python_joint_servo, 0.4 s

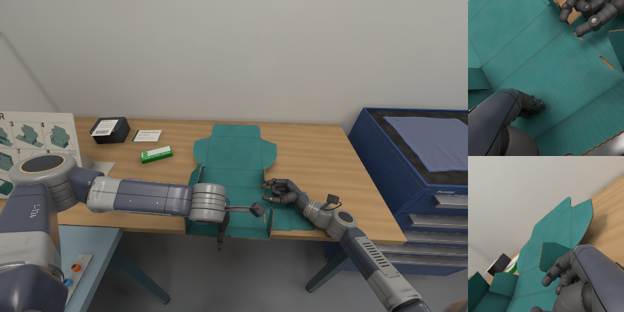R joints 82 34 -100 82 134 -40 -21, 490 -108 49, 3 99 -10, 100 -3 5, 17, tips 15 24 124, 15 69 125, 7 43 74, -10 40 67, -23 38 60. L joints 24 79 -103 113 52 -83 91, 374 33 31, -24 2 -97, -97 5 24, 96, tips 15 12 123, 21 -104 125, 4 -106 125, -13 -107 121, -28 -104 102. Torso joints 583. Base. Camera 110 -1 588, 71 0 -70, -1 -100 0
right.servo_j([1.437, 0.593, -1.743, 1.432, 2.338, -0.705, -0.365])
right.gripper.move(0.017)
right.move_thumb(0.015, 0.024, 0.124)
right.move_index(0.015, 0.069, 0.125)
right.move_middle(0.007, 0.043, 0.074)
right.move_ring(-0.010, 0.040, 0.067)
right.move_little(-0.023, 0.038, 0.060)
left.servo_j([0.413, 1.386, -1.793, 1.972, 0.907, -1.450, 1.587])
left.gripper.move(0.096)
left.move_thumb(0.015, 0.012, 0.123)
left.move_index(0.021, -0.104, 0.125)
left.move_middle(0.004, -0.106, 0.125)
left.move_ring(-0.013, -0.107, 0.121)
left.move_little(-0.028, -0.104, 0.102)
torso.move(0.583)
base.move(0.000, 0.000, 0.000)

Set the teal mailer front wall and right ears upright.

right.servo_j([1.435, 0.583, -1.739, 1.420, 2.345, -0.711, -0.365])
right.gripper.move(0.018)
right.move_index(0.015, 0.070, 0.125)
right.move_middle(0.006, 0.043, 0.074)
right.move_little(-0.022, 0.038, 0.060)
left.servo_j([0.420, 1.375, -1.796, 1.940, 0.936, -1.428, 1.549])
left.move_index(0.021, -0.106, 0.124)
left.move_middle(0.005, -0.127, 0.119)
left.move_ring(-0.012, -0.107, 0.122)
left.move_little(-0.028, -0.105, 0.102)
torso.move(0.582)
